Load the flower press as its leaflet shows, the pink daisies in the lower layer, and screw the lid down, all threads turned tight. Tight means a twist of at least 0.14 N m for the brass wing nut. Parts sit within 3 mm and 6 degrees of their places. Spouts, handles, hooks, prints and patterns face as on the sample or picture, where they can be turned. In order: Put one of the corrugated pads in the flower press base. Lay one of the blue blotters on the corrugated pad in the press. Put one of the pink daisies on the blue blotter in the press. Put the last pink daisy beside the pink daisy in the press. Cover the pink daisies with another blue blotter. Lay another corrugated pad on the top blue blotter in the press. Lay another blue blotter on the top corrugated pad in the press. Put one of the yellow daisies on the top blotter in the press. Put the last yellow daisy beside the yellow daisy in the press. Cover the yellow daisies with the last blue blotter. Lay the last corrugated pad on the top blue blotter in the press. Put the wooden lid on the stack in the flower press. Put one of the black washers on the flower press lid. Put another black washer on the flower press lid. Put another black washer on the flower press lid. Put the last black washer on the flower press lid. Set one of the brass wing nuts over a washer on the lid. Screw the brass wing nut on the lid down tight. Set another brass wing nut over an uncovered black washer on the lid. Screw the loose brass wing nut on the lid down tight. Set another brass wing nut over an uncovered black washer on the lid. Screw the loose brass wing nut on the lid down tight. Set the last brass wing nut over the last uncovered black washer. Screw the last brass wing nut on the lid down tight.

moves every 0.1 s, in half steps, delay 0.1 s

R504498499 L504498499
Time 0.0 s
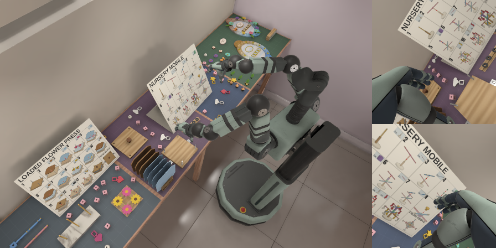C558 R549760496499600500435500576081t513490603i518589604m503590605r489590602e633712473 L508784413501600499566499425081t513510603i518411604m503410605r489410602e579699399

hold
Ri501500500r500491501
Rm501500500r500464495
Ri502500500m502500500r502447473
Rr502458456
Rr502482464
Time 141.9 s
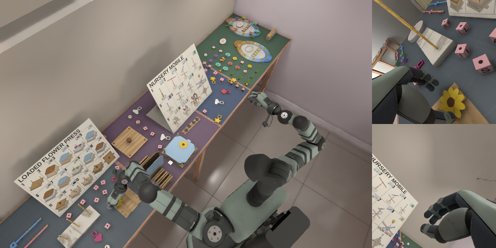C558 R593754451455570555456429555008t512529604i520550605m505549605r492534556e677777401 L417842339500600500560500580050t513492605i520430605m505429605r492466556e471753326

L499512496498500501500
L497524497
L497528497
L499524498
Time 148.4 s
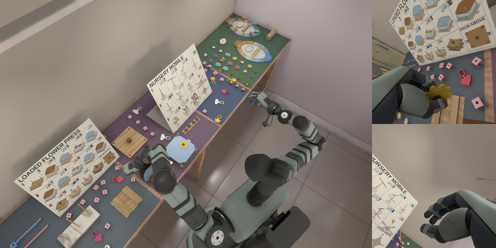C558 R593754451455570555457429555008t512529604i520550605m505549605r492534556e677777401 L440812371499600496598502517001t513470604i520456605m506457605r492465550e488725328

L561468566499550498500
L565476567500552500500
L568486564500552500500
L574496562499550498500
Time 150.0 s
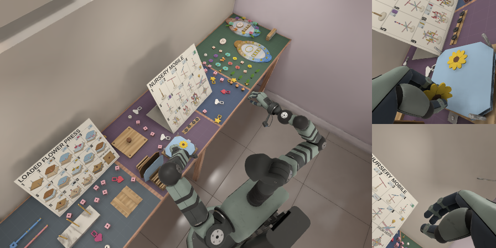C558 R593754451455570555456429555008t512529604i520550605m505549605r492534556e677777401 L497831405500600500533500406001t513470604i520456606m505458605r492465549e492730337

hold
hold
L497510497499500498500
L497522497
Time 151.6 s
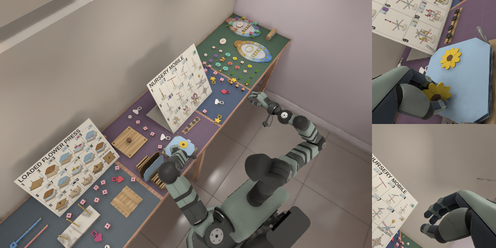C558 R593754451455570555457429555008t512529604i520550605m505549605r492534556e677777401 L497838408501600500531500405004t513472604i520455606m505456606r492465549e491735340

L497502505t500508500i500489500m500489500r500501503
L499502502t500511500i500488500m500487500r500501504
L498502501t500511500i500488500m500487500r500501505
L498502501t500512500i500489500m500488500
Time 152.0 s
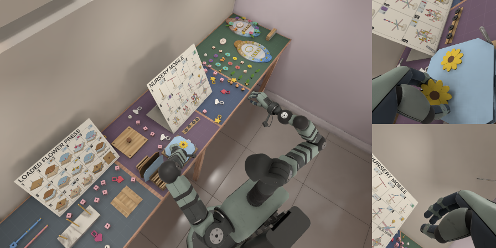C558 R593754451455570555457429555008t512529604i520550605m505549605r492534556e677777401 L497838410501600500531500405025t513481604i520443606m505444606r492466552e491736341

L499502502t500512500i500489500m500488500
L499500502t500512500i500489500m500489500
L499500502t500512500i500489500m500489500r500500501
L498502501t500509500i500491500m500491500
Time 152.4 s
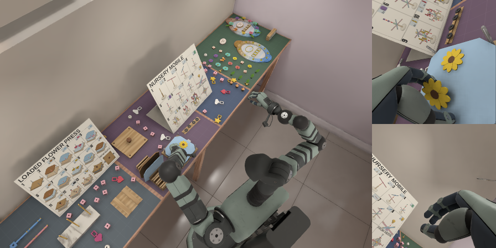C558 R593754451455570555456429555008t512529604i520550605m505549605r492534556e677777401 L496839411501600500531500405053t512495605i520429606m505429606r492466555e491737342

L498502501t500504500
L498502501m500497499
L501502502t500498500
hold
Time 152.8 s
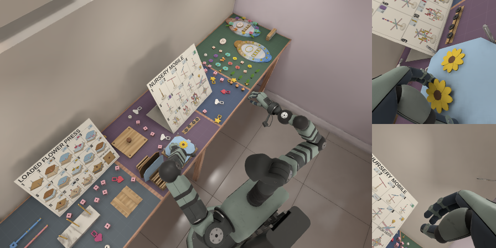C558 R593754451455570555457429555008t512529604i520550605m505549605r492534556e677777401 L496839412501600500531500405066t512501605i520422606m505422605r492467556e491737342

L500500500
hold
hold
hold
L499498498500494500500
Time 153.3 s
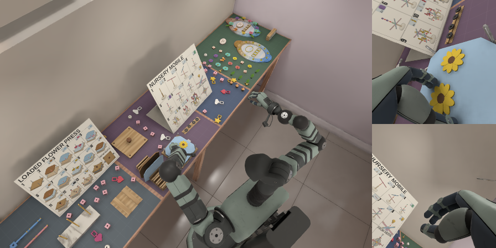C558 R593754451455570555457429555008t512529604i520550605m505549605r492534556e677777401 L496840412501600500531500405065t513500605i520422606m505422605r492467556e492738343

L499498498500488500500
L499498498500480500500
L498498499500472500500
L498498499500468500500
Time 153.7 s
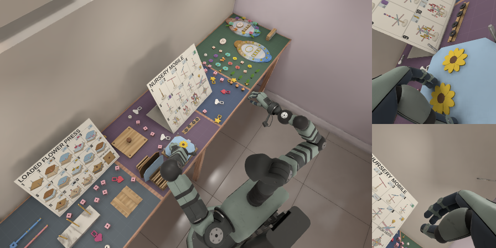C558 R593754451455570555456429555008t512529604i520550605m505549605r492534556e677777401 L496840412501600500539499408065t513500605i520422606m505422605r492467556e493738344

L498498499500466500500
L499498498500466500500
L499498498501466502500
L499500498501466502500
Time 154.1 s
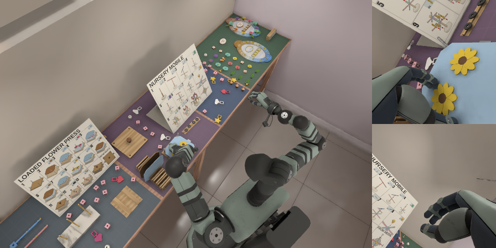C558 R593754451455570555457429555008t512529604i520550605m505549605r492534556e677777401 L495840412501600500560499420065t513500605i520422606m505422605r492467556e498739348

L499500498500468500500
L498502499500474500500
L499504498500484500500
hold
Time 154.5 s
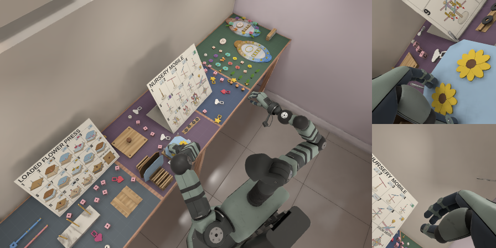C558 R593754451455570555457429555008t512529604i520550605m505549605r492534556e677777401 L495840413501600500577499436065t513500605i520422606m505422605r492467556e503741352

L499500498500498500500
hold
Lm500501501
hold
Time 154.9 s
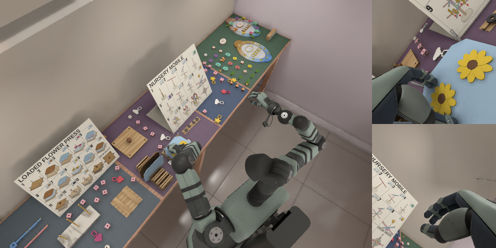C558 R593754451455570555456429555008t512529604i520550605m505549605r492534556e677777401 L495840413501600500579499438065t512500605i520422606m505422605r492467556e504742352

hold
Lt500497500i500501500m500504500
Lt500495500i500503500m500505500
hold
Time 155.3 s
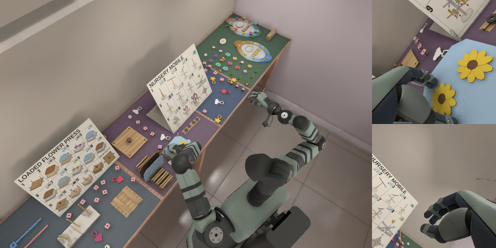C558 R593754451455570555457429555008t512529604i520550605m505549605r492534556e677777401 L495840413501600500579500438064t513499605i520423606m505422606r492467556e504741352

Lt500496500i500503500m500504500
Li500503500
Lt500496500i500501500r500500499
Lt500494500i500501500m500503500r500500498
Lt500494500i500501500m500504500r500500497
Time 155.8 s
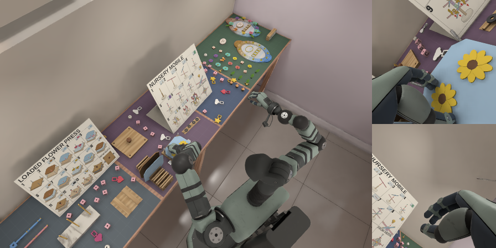C558 R593754451455570555457429555008t512529604i520550605m505549605r492534556e677777401 L495840413501600500579500438054t513493605i520427606m505426605r492466555e504741352

Lt500495500i500502500
Li500503500m500504500r500500498
Lt500499500m500502500r500499498
Lt500502500m500501500
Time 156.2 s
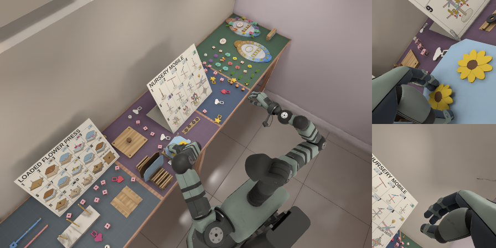C558 R593754451455570555457429555008t512529604i520550605m505549605r492534556e677777401 L495840413501600500579499438047t513488605i520429606m505429605r492466552e504741352

L499500496500502500500r500499500
L501500496500506500500t500503500m500499500r500500501e491504496
L501500498500514500500i500500499r500500502
L503500497500524500500t500502500
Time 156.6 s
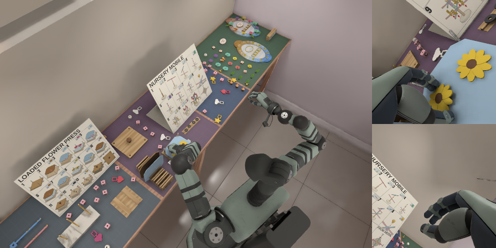C558 R593755451455570555456429555008t512529604i520550605m505549605r492534556e677777401 L495840412501600500577499436049t513490605i520429606m505429605r492466552e503741352

L503500497500528500500i500499500
L503500497502530499500r500500501
L503500497502526499500
L501500496500520500500
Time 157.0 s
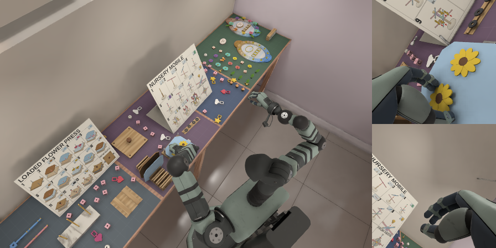C558 R593754451455570555456429555008t512529604i520550605m505549605r492534556e677777401 L496840412501600500562500422050t513491605i520428605m505429605r492466553e499740349

L501500498500512500500t499501500r500501501
hold
L499500498
Lt500501500
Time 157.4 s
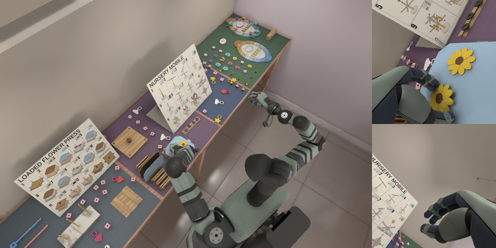C558 R593754451455570555457429555008t512529604i520550605m505549605r492534556e677777401 L496840412501600500556500417051t513492605i520428605m505429605r492466554e497739347

hold
L499500498500498500500
L499500498500494500500
L501500498500490500500
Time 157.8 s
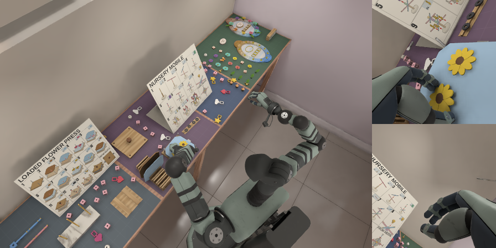C558 R593754451455570555457429555008t512529604i520550605m505549605r492534556e677777401 L496840412501600500557500418051t513492605i520428605m505429605r492466555e497739347

L502500499500488500500
L501500498500490500500
L501500498
hold
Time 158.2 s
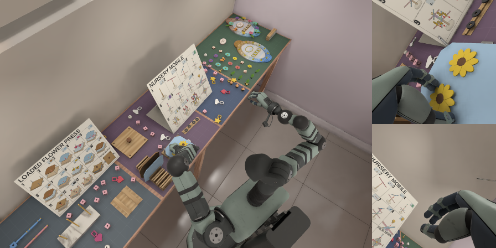C558 R593754451455570555457429555008t512529604i520550605m505549605r492534556e677777401 L496840413500600500563500422052t513492605i520428605m505428605r492466555e499740349

hold
Lt500501500
Lt500503500i500498500m500498500r500500501
Lt500505500i500496500m500496500
Lt500505500i500495500m500495500
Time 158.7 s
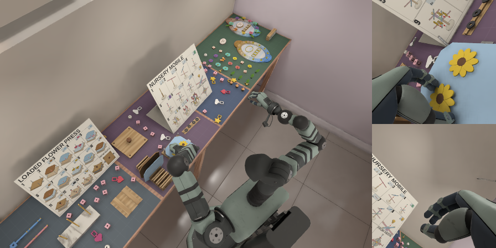C558 R593754451455570555456429555008t512529604i520550605m505549605r492534556e677777401 L497840413500600500563500422052t513493605i520428605m505428605r492467555e499740349

Lt500505500m500495500
Lt500503500m500496500
L499496498t500501500m500496501
L499492498
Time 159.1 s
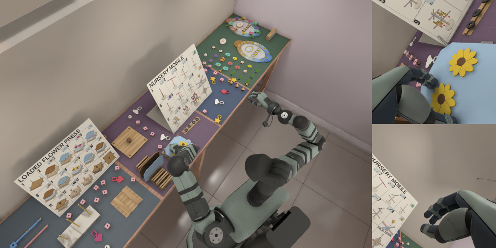C558 R593754451455570555457429555008t512529604i520550605m505549605r492534556e677777401 L497840413500600500563500422063t512498605i520423605m505424605r492466555e499740349

L499482498m500499500
L499472496m500501500
L499470496m500502500
L499476498
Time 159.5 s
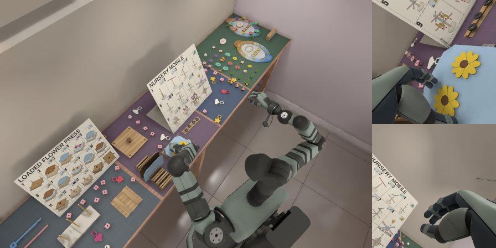C558 R593754451455570555456429555008t512529604i520550605m505549605r492534556e677777401 L496837413501600500563500422064t512499605i520423605m505421605r492466555e499737348

L499486498
hold
hold
hold
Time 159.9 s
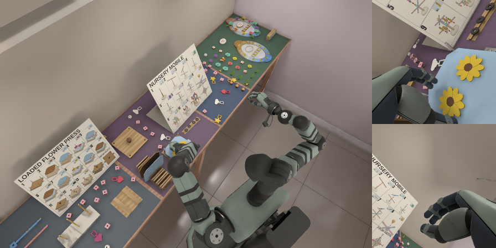C558 R593754451455570555457429555008t512529604i520550605m505549605r492534556e677777401 L496834413501600500563500422063t512499605i520423605m505423606r492466555e499735347

L494484485502500501500
L486466473506500505500
L474444453510500507500
L466428439513500511500
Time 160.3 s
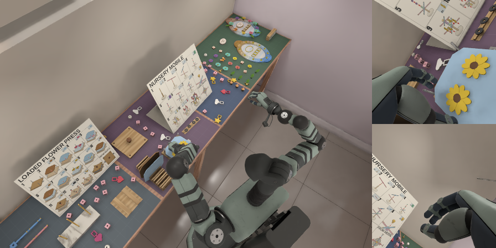C558 R593755451455570555456429555008t512529604i520550605m505549605r492534556e677777401 L494829409498600503563503422063t512499605i520423605m505423606r492466555e499732344

L464418431514500513500
L463416430514500513500
L462416434516498512500e480452408
L462416434516498512500
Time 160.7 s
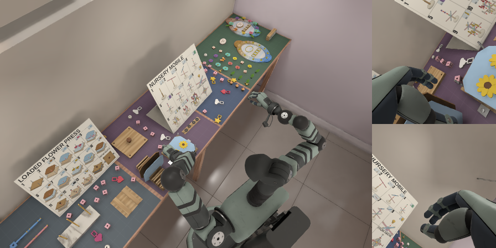C558 R593754451455570555456429555008t512529604i520550605m505549605r492534556e677777401 L486812396490599514562517423063t512499605i520423605m505423606r492466555e495719328

L462414434514500513500
L465414435514500513500
L465414435516500512500
L465412437516500512500e481502376
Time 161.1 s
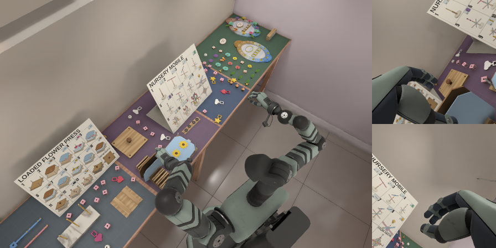C558 R593754451455570555456429555008t512529604i520550605m505549605r492534556e677777401 L478794383481595525560531427063t512499605i520423605m505423606r492466555e492711305

L465412437514500513500e461530374
L465412437514500513500e450558377
L465414437516500512500e450578385
L463418436516498512500e454592399
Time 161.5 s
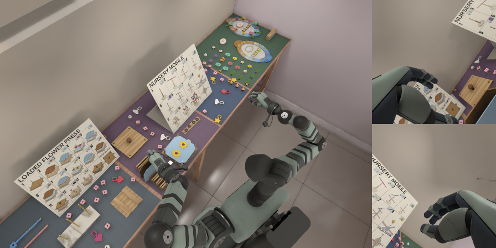C558 R593754451455570555456429555008t512529604i520550605m505549605r492534556e677777401 L470775371472589535557545431063t512499605i520423605m505423606r492466555e485716278

L462428434514498513500e457604415
L459438429514500513500e464618425
L455452424516500512500e472630433
L453464418516500512500e485636440
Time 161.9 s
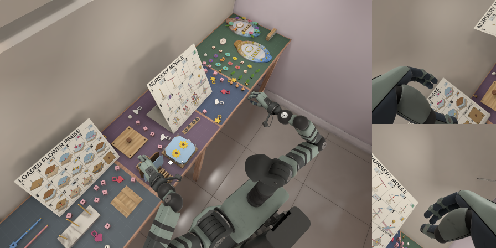C558 R593754451455570555456429555008t512529604i520550605m505549605r492534556e677777401 L461760356465582545552557437063t512499605i520423605m505423606r492466555e476739258

L450480413516498512500
Re500498500 L450488413514498513500e513640452
L460496428511500509500e523608464
L471500450506500507500e525566472
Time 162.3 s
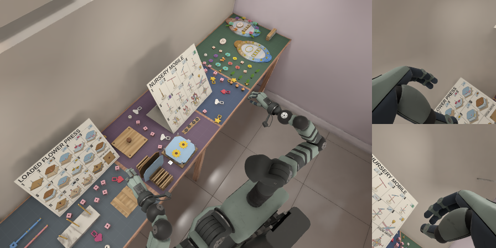C558 R593754451455570555456429555008t512529604i520550605m505549605r492534556e677777401 L450756339458574553547568444063t512499605i520423605m505423606r492466555e475769247

L487498477
L498498492
hold
L502498499502498499500
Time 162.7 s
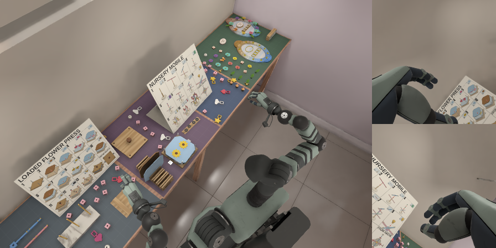C558 R593754451455570555456429555008t512529604i520550605m505549605r492534556e677777401 L448756334456572554546570445063t512499605i520423605m505423606r492466555e478778243

hold
hold
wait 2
L504500499
hold
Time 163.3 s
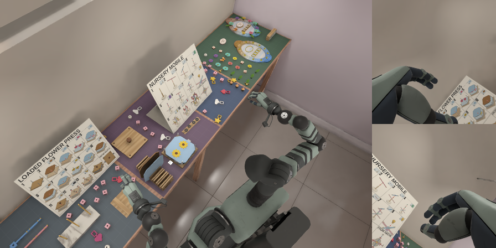C558 R593754451455570555456429555008t512529604i520550605m505549605r492534556e677777401 L448756334456571554547570446063t512499605i520423605m505423606r492466555e478777243

L504498499
hold
hold
hold
R487498491496498501500t500498500i500502500m500502500
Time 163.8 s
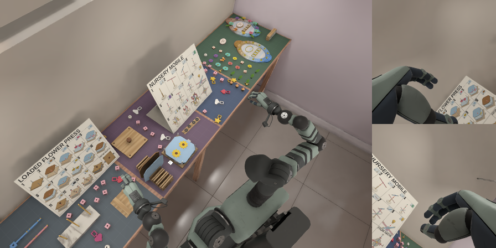C558 R593754451455570555456429555008t512529604i520550605m505549605r492534556e677777401 L448756334456571554547570446063t512499605i520423605m505423606r492466555e478777243

R468498482490496503500
R440498472483494507500
R419498463478492509500
R409504460476490509500 L499500498
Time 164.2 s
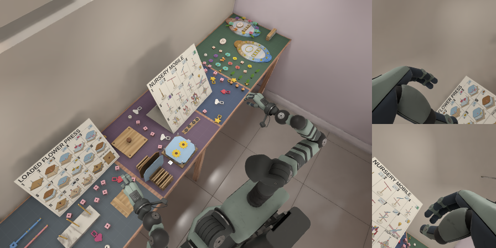C558 R588754448453572551457431557011t512527604i520551605m505551605r492534556e675771404 L448756335456571554546570446063t512499605i520423605m505423606r492466555e478777243

R409510460474490510500
R411516459474490510500
R416524460474490510500
R418532461472490512500
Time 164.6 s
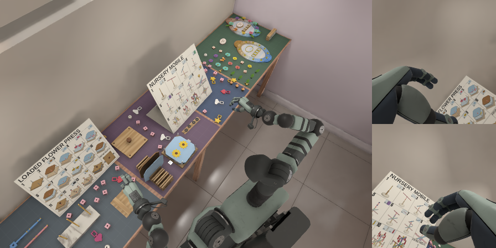C558 R566756439444577531456441568012t512527604i520552605m505551605r492534556e665755412 L448756335456571554547570446063t512499605i520423605m505423606r492466555e478777243

R419540463472490512500
R424548466474490510500
R424556468474490510500
R426562467474490512500
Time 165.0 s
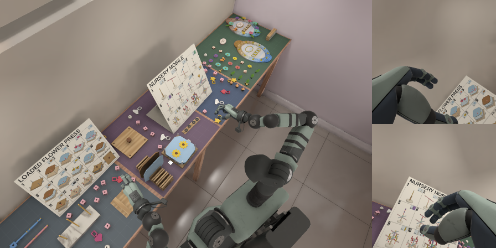C558 R548765431437577511455452575012t512527604i520552605m505551605r492534556e655748417 L448756334456571554547570446063t512499605i520423605m505423606r492466555e478777243

R428566467474490512500
R430566468472490510500e443522533
R428566469472490510500
R428568467474490510500
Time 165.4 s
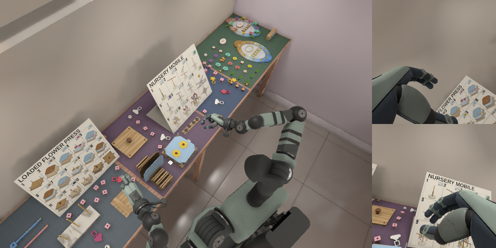C558 R531779424431572492453464580012t512527604i520552605m505551605r492534556e643749424 L448756334456571554547570446063t512499605i520423605m505423606r492466555e478777243

R428568469474490512500
R428568469474490512500
R428568469474490510500
R428568467472490510500
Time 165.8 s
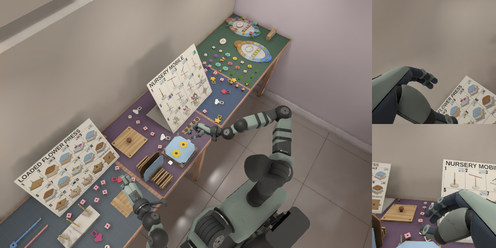C558 R515793417427563473449476583012t512527604i520552605m505551605r492534556e629757430 L448756334456572554547570446063t512499605i520423605m505423606r492466555e478777243

R428568467472490512500e432566509
R428568469474490512500e430572504 Le498502501
R428568469474490512500e428570496
R428568467472490510500e426570488
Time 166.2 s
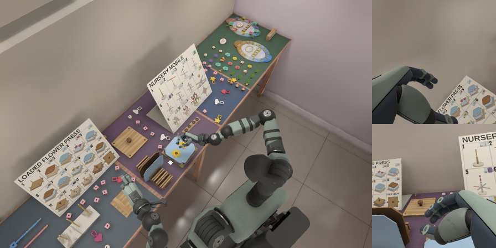C558 R499808410426551456444489582012t512527604i520552605m505551605r492534556e613769432 L448756334456571554547570446063t512499605i520423605m505423606r492466555e478778243

R433566469474492510500
R450548477481494507500
R468532484487496506500
R485514492
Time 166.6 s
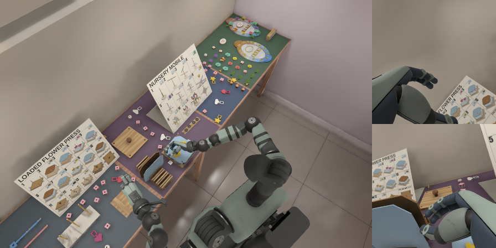C558 R485821403426537444439499579012t512527604i520552605m505551605r492534556e599783429 L447756334456571554547570446063t512499605i520423605m505423606r492466555e478777243

hold
hold
hold
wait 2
R505498503
